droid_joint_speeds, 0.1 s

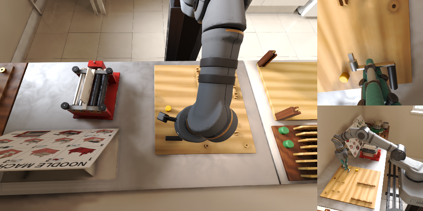R joints 30 -25 63 59 -25 80 -145, 627 -131 60, -18 -2 -98, 87 46 -17, 9. Torso joints 767. Base. Camera 763 -239 632, -37 3 -93, 4 100 2

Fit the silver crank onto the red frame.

[0.55, -0.82, -0.75, 1.57, -0.17, -1.04, 1.58, 1.00, -0.001, 0.000, 0.000, 0.00]
